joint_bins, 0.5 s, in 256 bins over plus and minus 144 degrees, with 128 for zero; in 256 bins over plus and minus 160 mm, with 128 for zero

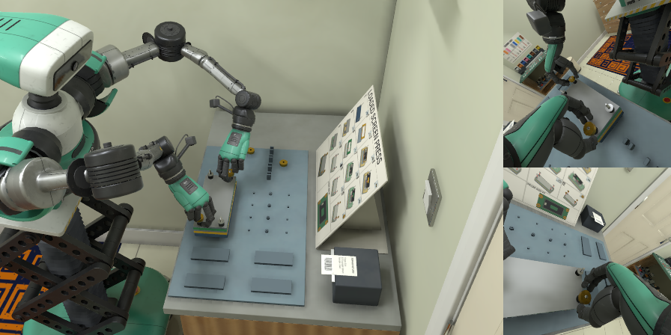R joints 125 16 -122 123 72 -82 138, 423 -35 76, -1 0 -100, 87 -50 -1, 30, tips 14 24 124, 24 69 125, 6 69 126, -10 42 58, -22 41 53. L joints 105 52 -108 94 130 -66 -80, 480 153 77, -1 1 -100, 33 95 1, 29, tips 15 -25 124, 24 -69 126, 6 -70 126, -10 -41 59, -22 -41 53. Torso joints 220. Base. Camera 680 -966 1080, -9 75 -66, 99 10 -2

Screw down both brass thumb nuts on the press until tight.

130 144 122 135 111 153 91 80 128 128 128 128 128 128 128 128 127 128 127 132 128 126 131 141 136 114 146 101 152 185 81 128 129 129 127 128 128 128 128 128 128 129 132 128 128 130 128 128 128 128
